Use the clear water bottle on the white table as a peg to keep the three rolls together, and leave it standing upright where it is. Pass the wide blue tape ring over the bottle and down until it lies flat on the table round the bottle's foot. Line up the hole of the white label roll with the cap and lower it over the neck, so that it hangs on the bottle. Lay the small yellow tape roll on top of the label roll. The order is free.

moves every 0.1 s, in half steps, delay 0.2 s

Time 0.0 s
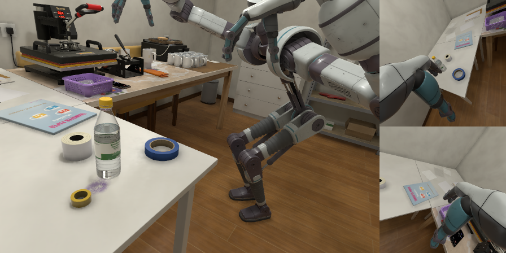C524 R441504521500600500402500479119t521486652i530630654m506630655e485486635 L542515419500600501598500521119t521514652i530370654m506370654e652536407

hold
L490514499503498503500
L473534498509492505500
L456558493516488509500
L444574491521486513500
L438584492521484515500
L436586492523482517500
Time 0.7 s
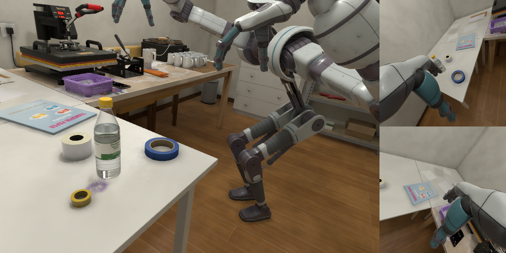C524 R441504521500600500402500479119t521486652i530630654m506630655e485486635 L534526418494599511596502529119t521514652i530370654m506370654e654540408

L434586494524480518500
L434586494523480517500e516518509
L434588494523482517500
L433588492524482518500
L434588491524480518500
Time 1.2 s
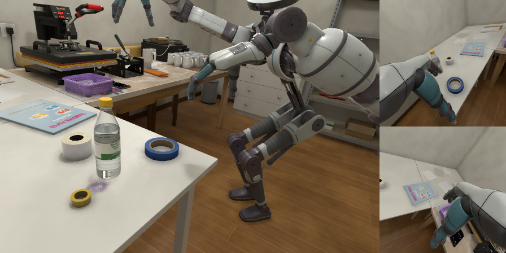C524 R441504521500600500402500479119t521486652i530630654m506630655e485486635 L516549417478593529589507545119t521514652i530370654m506370654e657545410

L434588494523480517500
L434588494523482517500
L436588495521482518500
L444576494518484516500
L457558498515486513500e481480492
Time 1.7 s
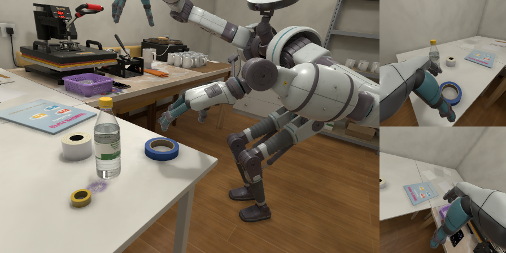C524 R441504521500600500402500479119t521486652i530630654m506630655e485486635 L497572416460582542579507561119t521514652i530370654m506370654e655545410

L473536498511490509500e487484494
L487518500
L496506499
L498502499
hold
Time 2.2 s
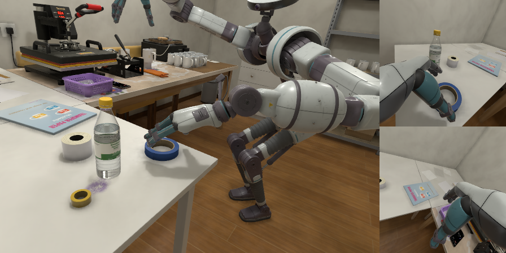C524 R441504521500600500402500479119t521486652i530630654m506630655e485486635 L491580415453575545575507566119t521514652i530370654m506370654e652541408

hold
L499502502
L495520506
L490538512
L485546514
L484546515t500499500i500501500m500502500
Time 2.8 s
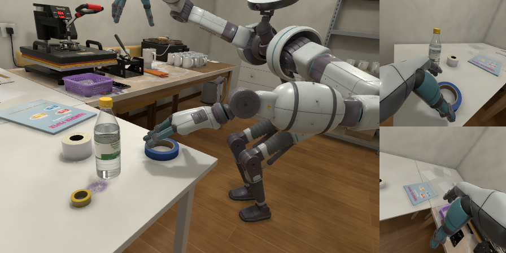C524 R441504521500600500402500479119t521486652i530630654m506630655e485486635 L489585417452575545575507566119t521514652i530370654m506370654e650540407

L485542514t500495501i500505501m500505500
L490534512t500492501i500508501m500508500
L493520508t500492501i500507501m500510500
Lt500494500i500505500m500505500
Lt500499500i500499500m500506500
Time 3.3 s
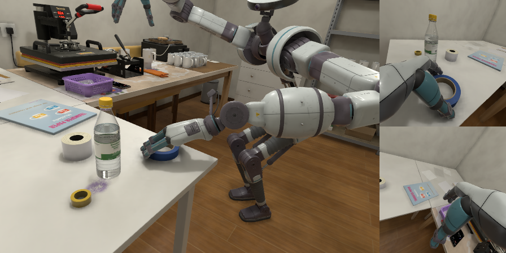C524 R441504521500600500402500479119t521486652i530630654m506630655e485486635 L486594420452575545575508566109t522507653i530378655m506377654e645534405

Lt500496501i500502500m499501500
Lt500488502i500507501m499503500
Lt500481503i500512502m499505501
L501500498t499480502i500512502m500507501
L501482498t499480502i499513502m500508501
L500456497i499514502
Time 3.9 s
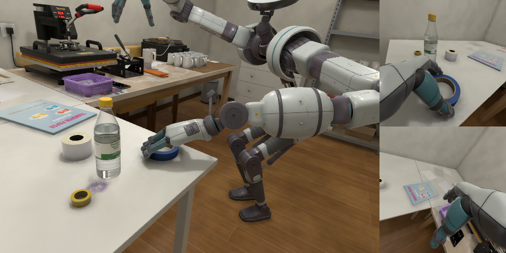C524 R441504521500600500402500479119t521486652i530630654m506630655e485486635 L486594420452575545575508566105t522504654i530378654m506379654e645534405

L495424490
L493404481
L489398467500504500500
L485402453500508500500
L481408439500510500500
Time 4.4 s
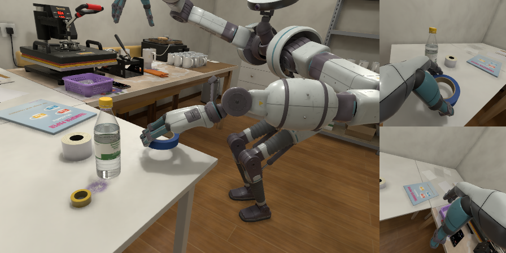C524 R441504521500600500402500479119t521486652i530630654m506630655e485486635 L485577417452575545575507566104t521503654i530378655m506379655e646535406

L479412432500512500500
L478416431500512500500
L478414431500510500500
L478416431502508501500t501482502
L479422435500508500500
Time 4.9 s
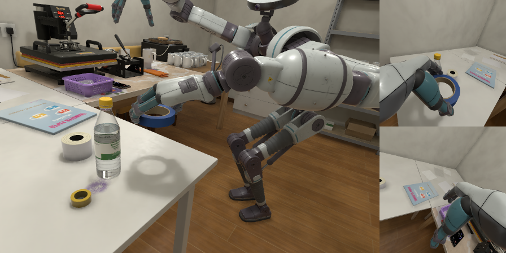C524 R441504521500600500402500479119t521486652i530630654m506630655e485486635 L480553400458575550581507558104t521503654i530378655m506379655e637521403

L482438447500508500500
L487454463
L493474478
L497488492499500502500
hold
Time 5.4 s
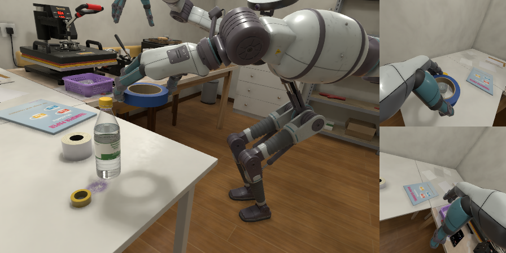C524 R441504521500600500402500479119t521486652i530630654m506630655e485486635 L476536386461575553584507553104t521504654i530379655m506380655e629507403

L500500500500500500500
hold
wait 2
L473500498e470480501
L443500499e439458503
L419500502
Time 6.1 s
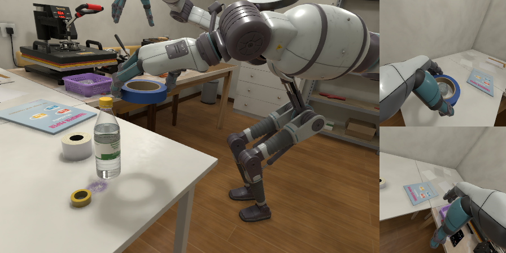C524 R441504521500600500402500479119t521486652i530630654m506630655e485486636 L475536385460575553584507553104t521504654i530379655m506380655e626505403

R496502502 L415502501500500500500
L428518498t502481502m500507500
L444538497
L471558496
R501500498 L491570498
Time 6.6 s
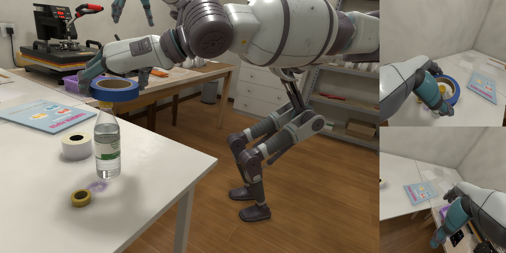C524 R441504521500600500402500479119t521486652i530630654m506630655e485486635 L456538385462575553585506552104t522504654i530379655m506380655e606496406

L501578498
R503498500 L503584500
L502590501
L500592500
L500590497
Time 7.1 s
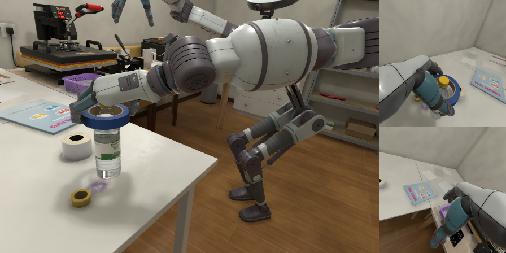C524 R441504521500600500402500479119t521486652i530630654m506630655e485486636 L454558385461575553585507553104t522504654i530379655m506380655e603503405

L501590498
R500500500 L500584500
L500576500e493550499
L501562498t500481502i499514502e497550497
L504550498
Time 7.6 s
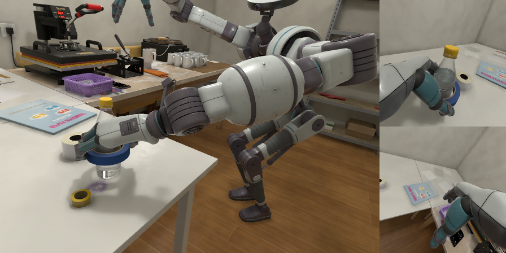C524 R441504521500600500402500479119t521486652i530630654m506630655e485486635 L453582385461575553585507553104t522504654i530379655m506380655e600514404

L500534500
L500530500
L500518500
L500506500
hold
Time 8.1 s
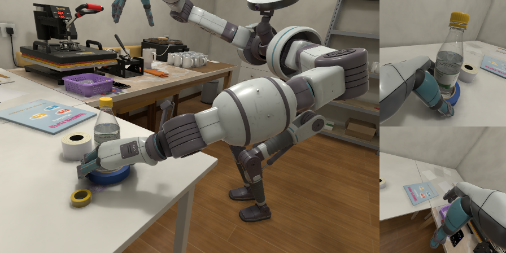C524 R441504521500600500402500479119t521486652i530630654m506630655e485486635 L454593385461575553585507553104t522504654i529379655m506380655e599520404

hold
Lt500491501i500507501m500503500
L500500500t500501500i500501500m500501500
Li500499500m500499500
hold
Lt500499500i500499500m500498500
Lt500500501i500499500
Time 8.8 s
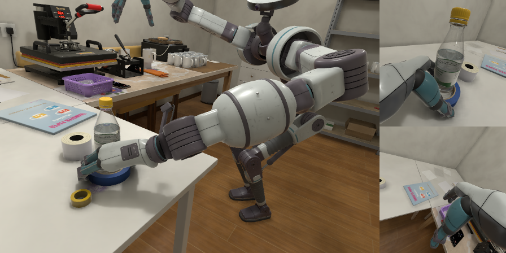C524 R441504521500600500402500479119t521486652i530630654m506630655e485486635 L454593385461575553585507553108t522507653i530377655m506379654e599520404

Lt501503500i500497500m500494500
Lt501506499m500492500
Lt500505499i500497500m500494500
Lt499503499i500497500m500498500
L501496498
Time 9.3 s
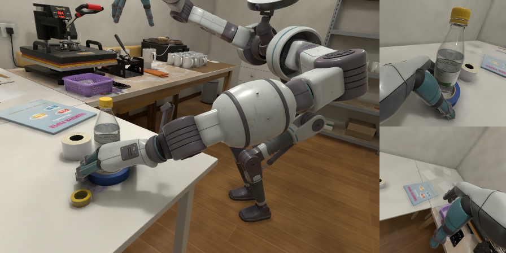C524 R441504521500600500402500479119t521486652i530630654m506630655e485486635 L454593385461575553585507553119t522512653i530373654m506371655e599520404

L512482484
L526466464
L538448446
L542432441t500495501i500501500m500502500
L528416458495502496500t500492501i500504500m500505500
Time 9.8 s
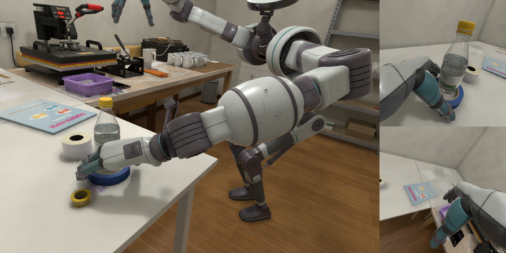C524 R441504521500600500402500479119t521486652i530630654m506630655e485486635 L458587378461575553585507553119t521512652i530373654m506371655e603518404

L507406480488504492500i500507500m500508500
L483400514485504490500t500495500i500504499m500505500
R499500502 L468404541484504488500i500500498m500505500
L461412561479506487500i500499499m500504500
L461420572476506485500t500498500m500501500
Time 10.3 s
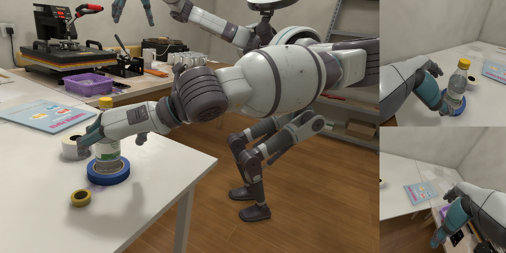C524 R441504521500600500402500479119t521486652i530630654m506630655e485486635 L459563376467582547586506550103t522503653i530382655m506379654e605508404

L457434584475506483500t500499500i500501500m500501500
L450452586472506484500m500501500
R500502500 L437490580470506482500t500501500
L424528570472508481500
L422560554473508482500
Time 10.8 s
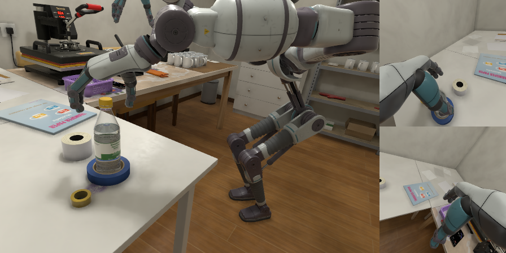C524 R441503521500600500402500479119t521486652i530630654m506630655e485486635 L447549395481595527590505544100t522502653i530382655m506381654e593490410

L424576540476506485500
L430580529476504488500
R500498500 L437582525478504489500
L447568518484504491500
L461552511490502494500
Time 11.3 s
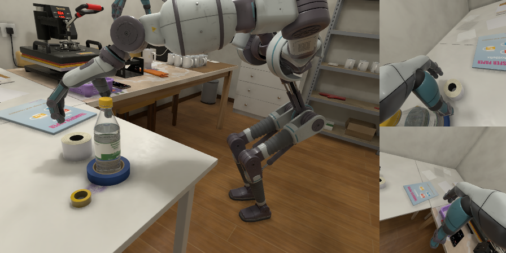C524 R441504521500600500402500479119t521486652i530630654m506630655e485486635 L428568405497600506592501539101t521503653i530382655m506382654e565485422

R501500498 L479530506494502498500
L493512502
L500502500499500502500
hold
hold
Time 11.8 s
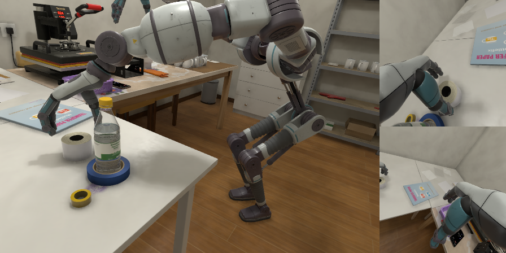C524 R441504521500600500402500479119t521486652i530630654m506630655e485486635 L423575407500600501593500537101t521503653i530382655m506382654e556488427

L498502499
R500500500
hold
L501502498
L501520498
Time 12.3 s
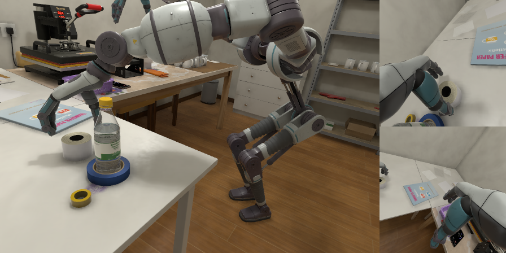C524 R441504521500600500402500479119t521486652i530630654m506630655e485486635 L423575406500600501593500537101t521503653i530382655m506382654e556488427

L503538497t500498500i500501500m500502500
L501548496t500495500i500505500m500505500
L500548497t500492500i500508500m500508500
L500544500t500490500i500510500m500510500
L500534500t500489500i500511500m500511500
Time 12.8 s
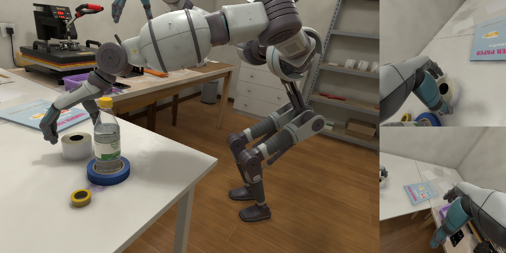C524 R441504521500600500402500479119t521486652i530630654m506630655e485486635 L423585406500600501593500537091t522498653i530387655m506387654e555492427

L500520500t500489500i500511500m500511500
Lt500501500i501500500m500499500
Lt500495500i500503500m500500499
Lt500487500i500507500m500502499
Lt501482500i499511500m500505500
Lm500505500
Lt501482499i500513500m500507500
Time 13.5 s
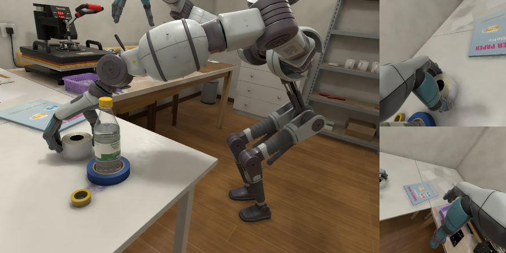C524 R441504521500600500402500479119t521486652i530630654m506630655e485486635 L423589406500600501593500537074t522489654i530394655m506395654e554494427

Li500513499
L500498500
L501482498
L503462497
L505434494
L510416488
L514404480
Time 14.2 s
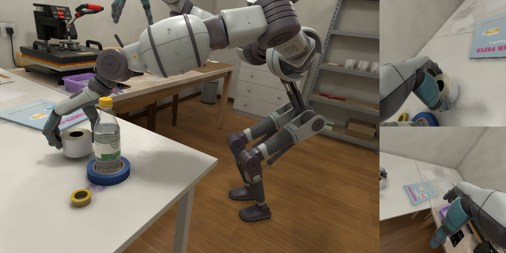C524 R441504521500600500402500479119t521486652i530630654m506630655e485486635 L424582405500600500593500537074t522489654i530395655m506395655e556491426

L517406477
L515406476
L515404476
L517402477
L518404476498500499500
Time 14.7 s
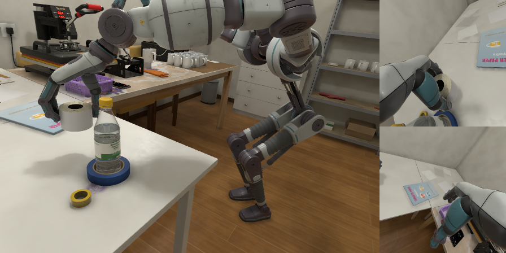C524 R441504521500600500402500479119t521486652i530630654m506630655e485486635 L428557399499600501593500537074t522489654i530395655m506395655e564483424

L517406477
L515412479
L513430482
L508452488
L504472493
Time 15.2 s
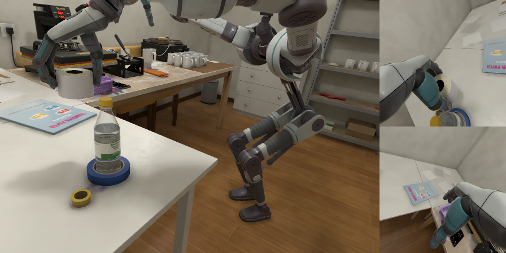C524 R441504521500600500402500479119t521486652i530630654m506630655e485486635 L432534394500600500593500537074t522489654i530395655m506395655e569476424

hold
L500498500
L500498500
hold
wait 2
L522498493
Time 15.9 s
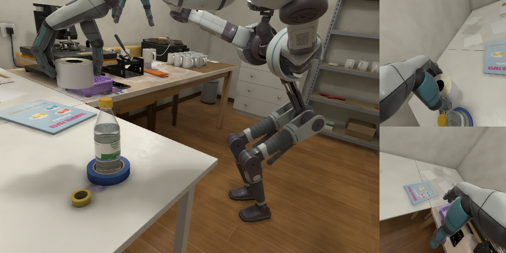C524 R441504521500600500402500479119t521486652i530630654m506630655e485486635 L433530393500600500593500537074t522489654i530395655m506395655e569475424

L547498482
L569498475498500499500
R504498498 L575498475
L564502478498500499500
L547506482
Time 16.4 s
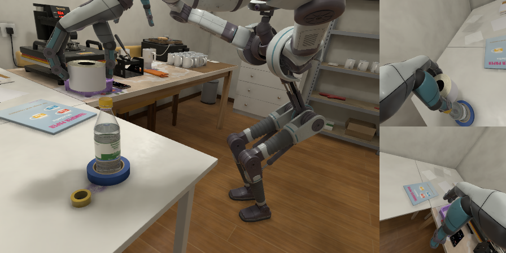C524 R441504521500600500402500479119t521486652i530630654m506630655e485486635 L445530388500600499593500537074t522489654i530395655m506395655e582475418

L528510489
R499500502 L512512495
R499500502 L504512498500500500500
L502514501
L500516500
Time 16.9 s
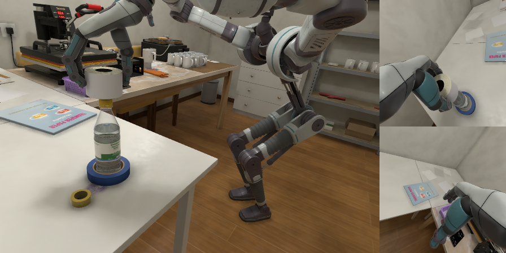C524 R441504521500600500402500479119t521486652i530630654m506630655e485486635 L452533385500600498593500537074t522489654i530395655m506395655e589477415

R500500500 L500520500
L500528500
L500532500
L500536500
L500534500
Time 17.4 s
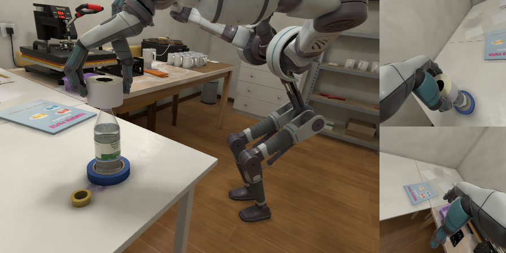C524 R441504521500600500402500479119t521486652i530630654m506630655e485486635 L452540385501600498593500537074t522489654i530395655m506395655e589479414

L500528500
L500518500
L502508501
L502502501
hold
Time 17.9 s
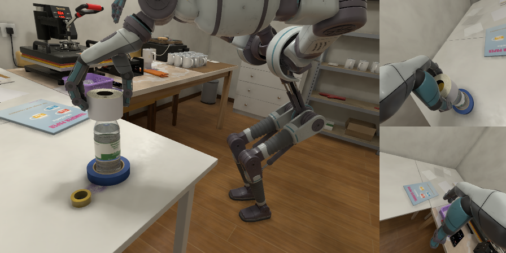C524 R441504521500600500402500479119t521486652i530630654m506630655e485486635 L452546385501600498593500537074t522489654i530395655m506396655e589481414

hold
Lt500491500i499506500m501503500
L500498500t500499500i500500501m500501500
Lt500501500i500499500m500499500
hold
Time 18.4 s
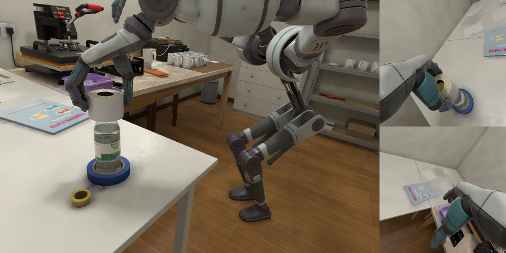C524 R441504521500600500402500479119t521486652i530630654m506630655e485486635 L452546385501600498593500537075t522490654i530394655m506395655e589481414

Lt500501500i500499500m500499500
Li500499500m500499500
Lt500505500i500495500m500495500
Lt500509500i500492500m500491500
Lt500510500i500490500m500489500
Lt500506500
L500496497
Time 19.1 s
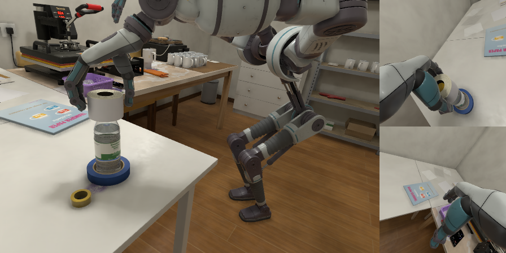C524 R441504521500600500402500479119t521486652i530630654m506630655e485486635 L452546385500600498593500537095t522500654i530385655m506385655e589481414

L502472494
L505448485i500501500m500501500
L510438467500506503500t500497500i500504500m500505500
L516450448500514503500t500493500i500508500m500508500
L515502431500520506500t500491500i500510500m500510500
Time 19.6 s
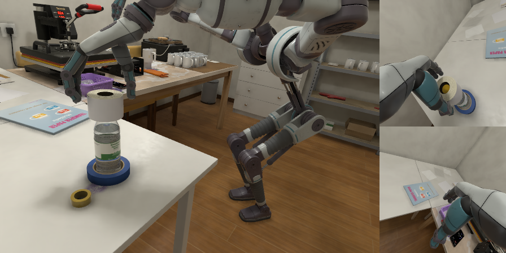C524 R441504521500600500402500479119t521486652i530630654m506630655e485486635 L453537382500600498593501536098t522502654i530384655m506383655e590480414

R500500497 L509556426500526506500t500491500i500510500m500511500
L497594436500526506500t500491500i500510500m500510500
L485602453500522506500t500491500i500504500m500505500
L479604466500516506500t500498500i500499500m500501500
R500500503 L475604471500514506500t500499499i500503499m500503499
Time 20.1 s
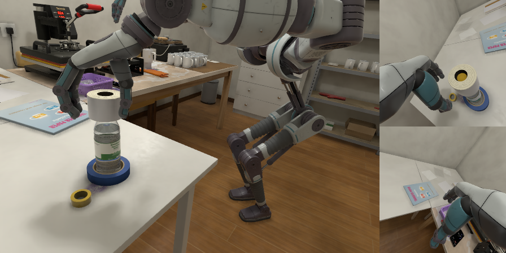C524 R441504521500600500402500479119t521486652i530630654m506630655e485486635 L454550366495600499599505515069t522488654i530398655m506398655e587493411

L474606472499512504500t500502500i500501500m500501500
L475604473499510504500t500497500i500502500m500501500
L479584479t500495500i500503500m500501500
L485560484500504503500t500489499i500507499m500504499
R502498501 L491532492t499499500i499500500m501500500
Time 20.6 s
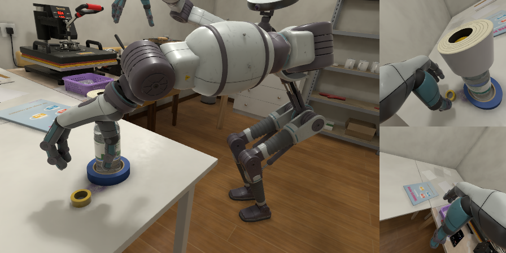C524 R441504521500600500402500479119t521486652i530630654m506630655e485486636 L448577358492600500600508505065t522485654i530400655m506400655e575509412

L497514497i500497500m500499500
hold
Lt500502500i500499500
L500500500
hold
hold
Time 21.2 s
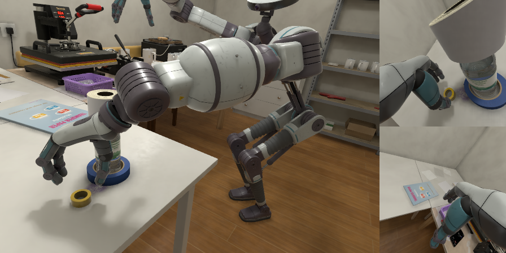C524 R441504521500600500402500479119t521486652i530630654m506630655e485486635 L446581357491600500600509504064t521484654i530400654m506400654e572512413

L500518500
L498534499t500498500i500502500m500502500
L500544497t500494500i500505500m500505500
L500542497t500491500i500508500m500508500
L500538500t500489500i500510500m500510500
L499528502t500489500i500511500m500511500
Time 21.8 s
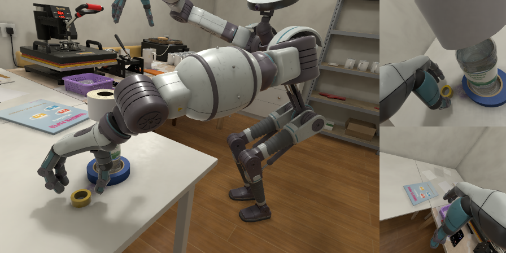C524 R441504521500600500402500479119t521486652i530630654m506630655e485486635 L446589357491600500600509504054t521479654i530405654m506405654e570516414

L500516500t500490500i500511500m500511500
Li500507500m500502500
Lt500498498i500501499m500499499
Lt501493498i500502499m500500499
Lt501490497i500505498m500503499
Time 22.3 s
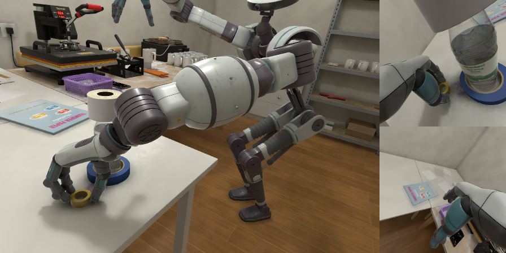C524 R441504521500600500402500479119t521486652i530630654m506630655e485486635 L446593357491600500600509504037t521471654i530414655m506413655e570518414

Lt501492498i500504499m500502499
Lt501494499
hold
L500498500t501493499i500505499m500503499
L500480500m500503500
L499458502
L500428503
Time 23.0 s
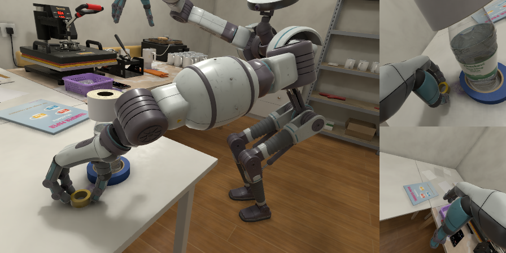C524 R441504521500600500402500479119t521486652i530630654m506630655e485486635 L446593357491600500600509504036t521470653i530414654m505414654e570518414

L502408504
L503398505
L504398511
L502396513
L503396515498502499500
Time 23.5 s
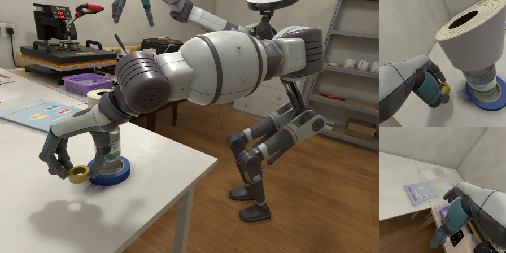C524 R441504521500600500402500479119t521486652i530630654m506630655e485486635 L446571358491600500600509504036t522470653i530414654m505414654e574506413

L503396518t500491499i500506499m501504499
L505396522
L507402532
L512410544t501490498
L516430564i499506499m500504499
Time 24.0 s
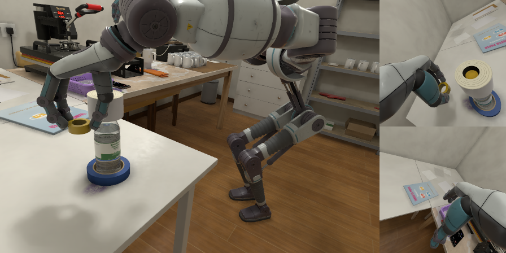C524 R441504521500600500402500479119t521486652i530630654m506630655e485486635 L447544363491600499600509503036t521471653i530414654m506414654e579494413

L521450576t501489498
L519474569
L512490553
L505500528
L501502511
